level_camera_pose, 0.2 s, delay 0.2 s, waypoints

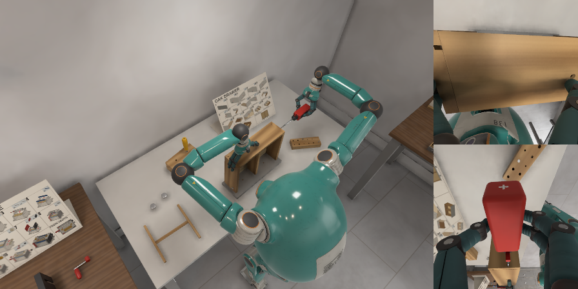R 457 1131 1070, -24 95 -21, 66 0 -75, 35, tips 0 -26 145, 12 26 146, -12 26 146. L 119 1141 775, 14 98 12, 74 -18 64, 126, tips 0 92 134, 12 -90 135, -12 -91 135. Base. Camera 1403, -1 80 60, 100 2 0
R614783518476595479566500425035t500500500i500500500m500500500 L530785444514598512574482564126t500500500i500500500m500500500 B500500500

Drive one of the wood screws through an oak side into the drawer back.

R612782516476595479566500425020t500541479i500463482m500463481 L529788443509599508576488564126t500481511i500501501m500501500
